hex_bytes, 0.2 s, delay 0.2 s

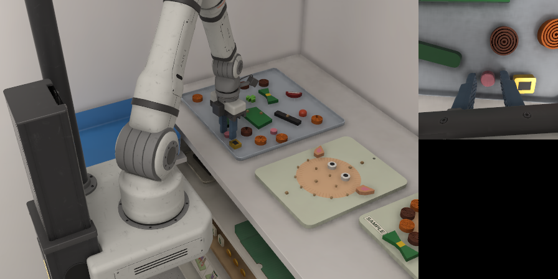R 28 948 1362, 0 100 0, 60 0 -80, 33. Base. Camera 1808, -2 58 81, 100 3 0

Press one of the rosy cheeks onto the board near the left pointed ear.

7FE7FE807800800800FF2800800800
